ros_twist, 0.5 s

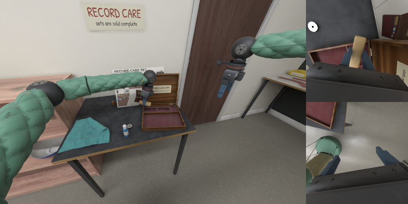R 563 -488 270, 0 0 -100, 51 -86 0, 110. L 788 -73 98, 10 17 -98, 87 -50 0, 31. Base. Camera 149 -20 535, 81 -15 -56, -18 -98 0

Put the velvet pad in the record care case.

right_twist: {linear: {x: 0.000, y: 0.001, z: 0.000}, angular: {x: 0.00, y: 0.00, z: 0.00}}
right_gripper: {position: 0.110}
left_twist: {linear: {x: 0.002, y: -0.063, z: -0.012}, angular: {x: 0.00, y: 0.00, z: 0.62}}
left_gripper: {position: 0.027}
cmd_vel: {linear: {x: 0.000, y: 0.000}, angular: {z: 0.002}}
